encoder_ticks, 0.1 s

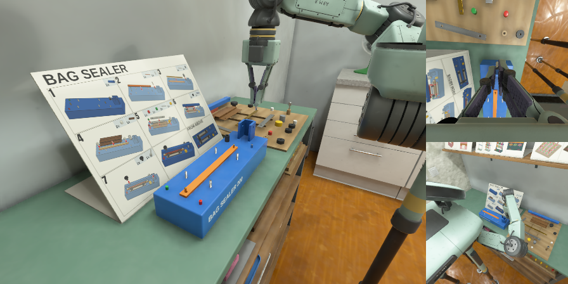R joints 92 109 -62 128 -58 98 131, 524 -118 163, 0 0 -100, -100 -3 0, 4. Torso joints 607. Base. Camera 323 460 323, 46 -77 -45, -86 -51 0
3099,3290,1338,3505,1388,3165,3537,4,607,0,0,2048

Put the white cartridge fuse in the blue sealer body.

2994,3329,1323,3501,1405,3125,3613,0,607,0,0,2048
